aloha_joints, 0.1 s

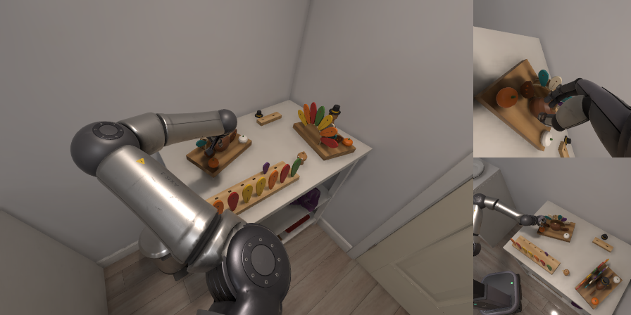R joints 113 13 -82 113 120 -60 -116, 254 -594 992, -15 -29 -95, 84 -54 3, 19, tips 13 24 104, 20 55 106, 5 55 106, -9 34 55. Torso joints 779. Base. Head -78 45. Camera 68 -82 1455, 15 -69 -71, -98 -21 0
[1.978, 0.228, -1.437, 1.981, 2.089, -1.039, -2.023, 0.23, 0.013, 0.024, 0.104, 0.020, 0.055, 0.106, 0.005, 0.055, 0.106, -0.009, 0.034, 0.055, 0.779, 0.000, 0.000, 0.000, -1.357, 0.785]

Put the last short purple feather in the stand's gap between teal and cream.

[2.045, 0.370, -1.531, 2.016, 1.999, -1.176, -2.019, 0.23, 0.013, 0.024, 0.104, 0.020, 0.055, 0.106, 0.005, 0.055, 0.106, -0.009, 0.034, 0.056, 0.780, 0.000, 0.000, 0.000, -1.356, 0.785]
